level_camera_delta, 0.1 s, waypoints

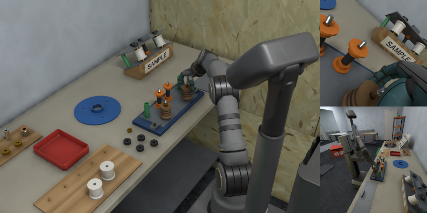R 96 937 1348, 0 100 0, -56 0 83, 54, tips 12 6 105, 20 73 106, 5 71 106. Base. Camera 1012, -1 61 79, 100 2 0

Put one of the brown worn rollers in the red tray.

R500503500500500500496t500502500i500499500m500497500 B500500500
